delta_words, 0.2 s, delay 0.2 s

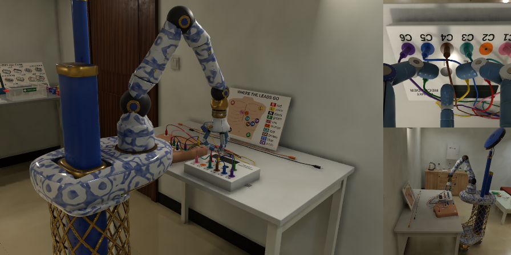R 122 480 1317, 1 100 0, -26 0 97, 25, tips 0 -20 133, 18 10 132, -17 10 133. Base. Camera 614, 1 28 96, 100 -3 0

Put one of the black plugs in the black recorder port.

R up 13 tipaway 0 close 1t500500500i500500500m500500500
